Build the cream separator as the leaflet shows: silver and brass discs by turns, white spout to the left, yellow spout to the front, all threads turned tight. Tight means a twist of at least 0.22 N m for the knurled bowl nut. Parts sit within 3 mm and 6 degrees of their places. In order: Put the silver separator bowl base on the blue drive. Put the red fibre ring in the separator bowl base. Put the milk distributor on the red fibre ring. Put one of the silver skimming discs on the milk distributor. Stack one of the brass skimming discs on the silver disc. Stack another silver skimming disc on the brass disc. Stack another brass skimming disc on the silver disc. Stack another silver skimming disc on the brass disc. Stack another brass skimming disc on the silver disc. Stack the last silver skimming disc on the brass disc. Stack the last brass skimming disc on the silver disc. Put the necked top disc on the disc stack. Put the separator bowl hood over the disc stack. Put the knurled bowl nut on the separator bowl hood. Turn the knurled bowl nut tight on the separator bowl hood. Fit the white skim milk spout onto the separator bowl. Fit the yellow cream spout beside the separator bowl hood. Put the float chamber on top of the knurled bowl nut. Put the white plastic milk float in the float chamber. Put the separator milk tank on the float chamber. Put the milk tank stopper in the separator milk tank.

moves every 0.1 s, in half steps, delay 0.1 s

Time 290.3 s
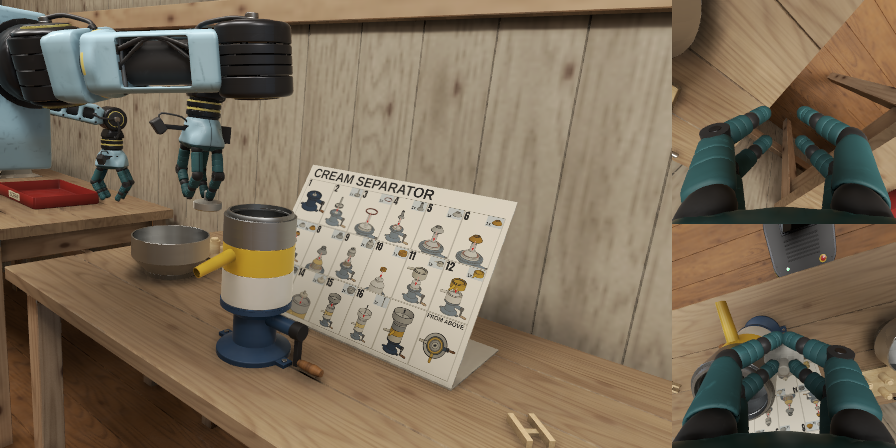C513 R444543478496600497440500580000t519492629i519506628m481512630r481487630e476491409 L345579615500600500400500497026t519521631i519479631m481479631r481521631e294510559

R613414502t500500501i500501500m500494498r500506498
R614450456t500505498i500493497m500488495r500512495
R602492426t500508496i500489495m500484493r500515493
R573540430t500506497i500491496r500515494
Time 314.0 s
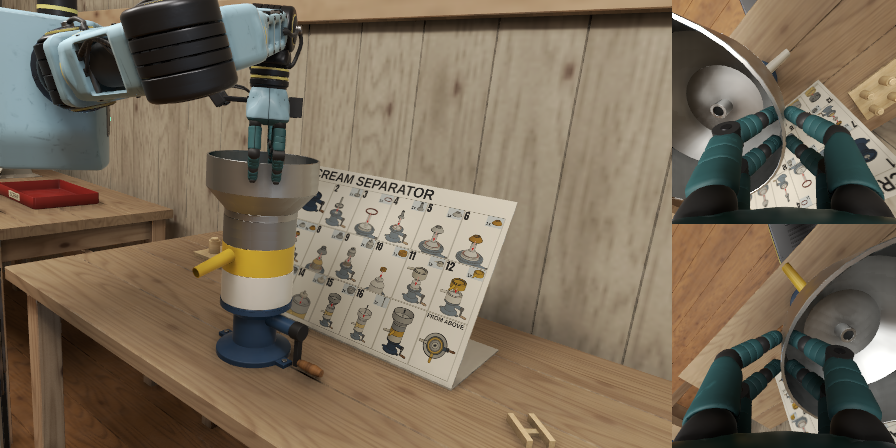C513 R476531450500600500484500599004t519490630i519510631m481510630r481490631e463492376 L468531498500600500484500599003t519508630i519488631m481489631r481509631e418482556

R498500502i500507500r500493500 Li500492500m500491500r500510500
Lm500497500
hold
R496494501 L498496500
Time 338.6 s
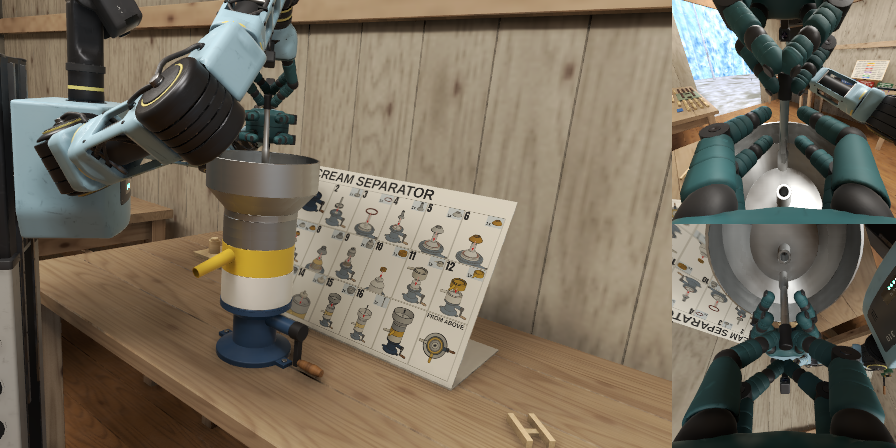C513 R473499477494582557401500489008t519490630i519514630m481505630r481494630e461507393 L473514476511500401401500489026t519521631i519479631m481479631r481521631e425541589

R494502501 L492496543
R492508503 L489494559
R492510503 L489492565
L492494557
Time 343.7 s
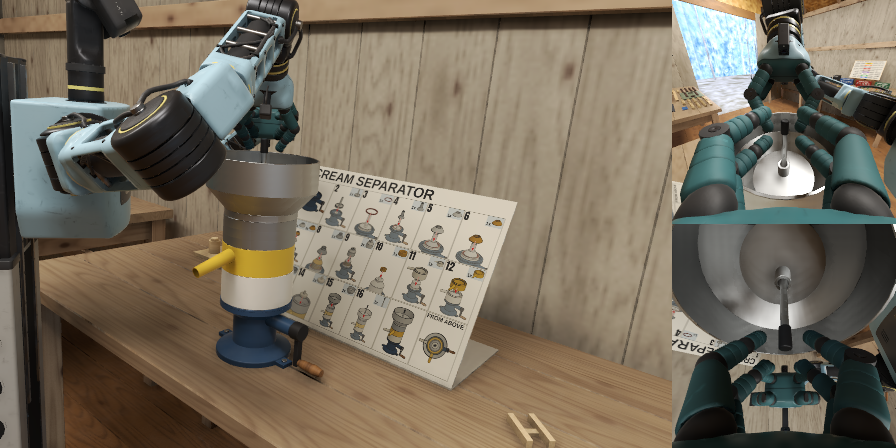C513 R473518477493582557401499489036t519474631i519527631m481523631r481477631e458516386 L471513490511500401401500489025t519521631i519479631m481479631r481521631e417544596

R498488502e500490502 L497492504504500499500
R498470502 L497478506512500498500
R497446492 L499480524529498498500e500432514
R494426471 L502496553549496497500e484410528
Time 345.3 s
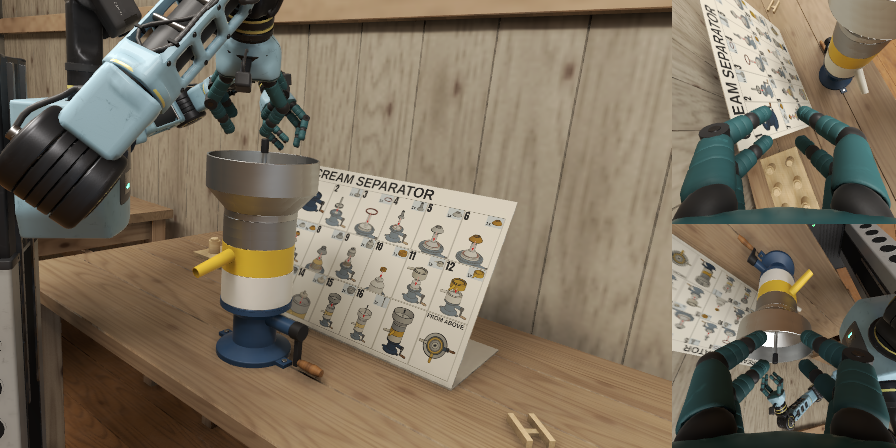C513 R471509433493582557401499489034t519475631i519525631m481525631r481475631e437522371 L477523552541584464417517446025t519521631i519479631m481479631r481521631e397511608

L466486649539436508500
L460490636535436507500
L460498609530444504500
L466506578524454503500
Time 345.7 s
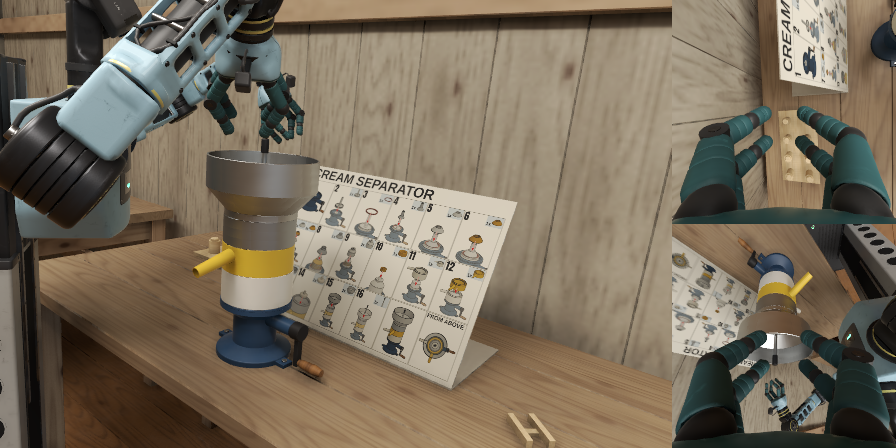C513 R472509433493582557401499489034t519475631i519525631m481525631r481475631e437522371 L474522575544590494436526428025t519521631i519479631m481479631r481521631e390509610

L475510547516468502500
L486508524
hold
hold
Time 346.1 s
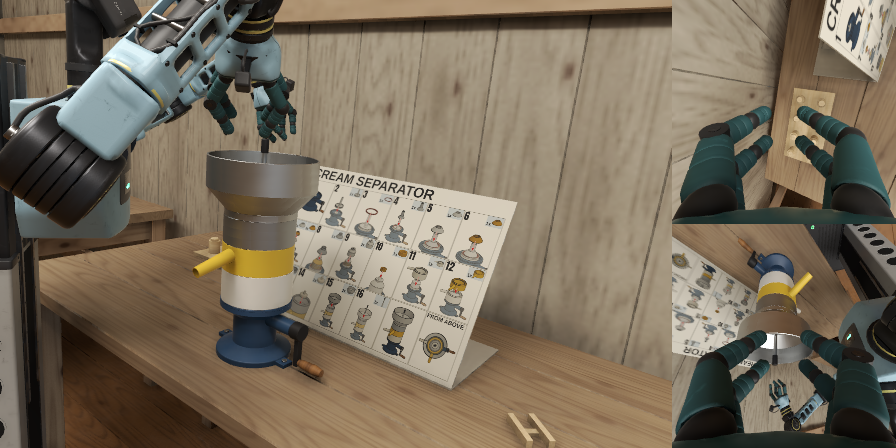C513 R471509433493582557401499489034t519475631i519525631m481525631r481475631e437522371 L469523588541590516455535418025t519521631i519479631m481479631r481521631e387510611

hold
hold
hold
hold
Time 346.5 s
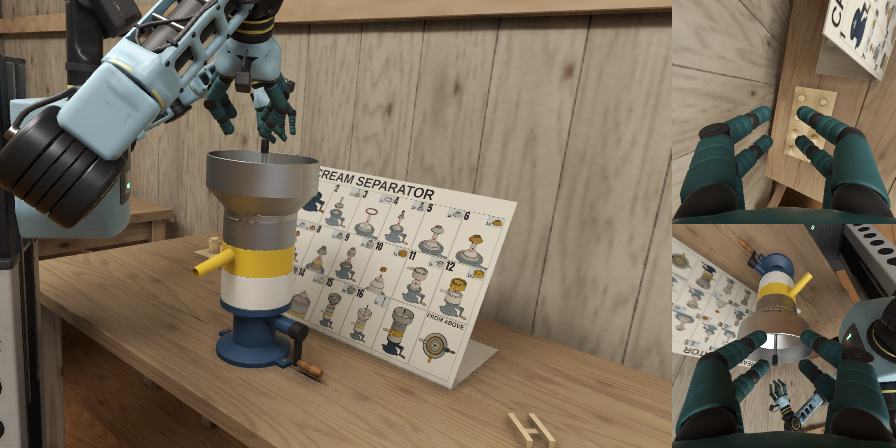C513 R472509433493582557401499489034t519475631i519525631m481525631r481475631e437522371 L469523588540590517456535418025t519521631i519479631m481479631r481521631e387510611

hold
hold
hold
hold
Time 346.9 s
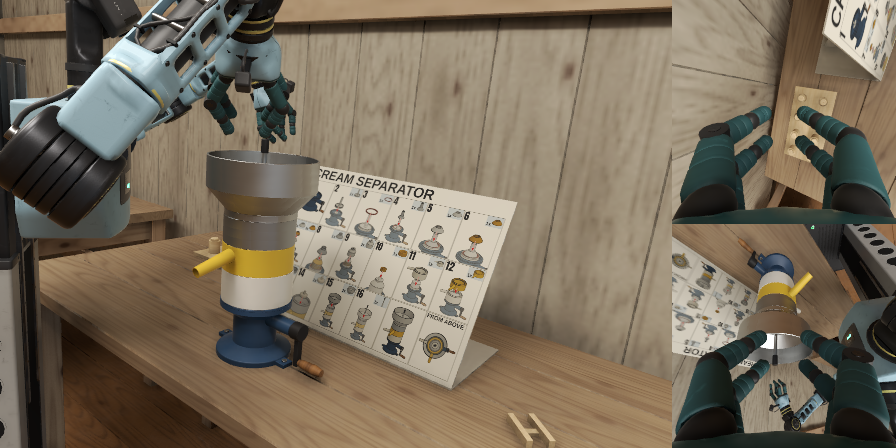C513 R472509433493582557401499489034t519475631i519525631m481525631r481475631e437522371 L469523588540590517456535418025t519521631i519479631m481479631r481521631e387510611

done
